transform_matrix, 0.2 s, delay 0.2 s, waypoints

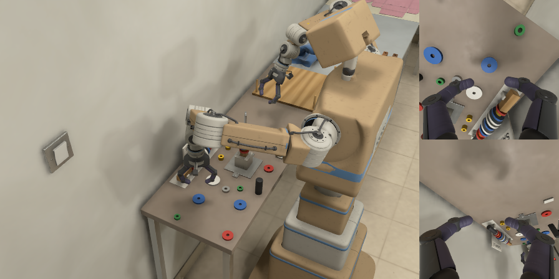R 400 -266 141, 24 35 -90, -82 57 0, 56, tips 0 -37 135, 0 36 136. L 423 278 90, 0 0 -100, 86 51 0, 52, tips 0 35 133, 0 -34 133. Base. Camera -216 1265 1275, 39 -66 -64, -87 -49 -2
right matrix: -0.516 -0.821 0.244 0.400 -0.743 0.571 0.349 -0.266 -0.426 -0.001 -0.905 0.141; gripper: 0.056; thumb: 0.000 -0.037 0.135; index: 0.000 0.036 0.136
left matrix: -0.505 0.863 -0.004 0.423 0.863 0.505 -0.001 0.278 0.001 -0.004 -1.000 0.090; gripper: 0.052; thumb: 0.000 0.035 0.133; index: 0.000 -0.034 0.133
base: 0.000 0.000 0.000

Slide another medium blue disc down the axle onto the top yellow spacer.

right matrix: -0.516 -0.821 0.244 0.400 -0.743 0.571 0.350 -0.266 -0.427 -0.001 -0.904 0.142; gripper: 0.055; thumb: 0.000 -0.036 0.135; index: 0.000 0.035 0.135
left matrix: -0.507 0.862 0.001 0.423 0.862 0.507 -0.006 0.278 -0.006 -0.002 -1.000 0.083
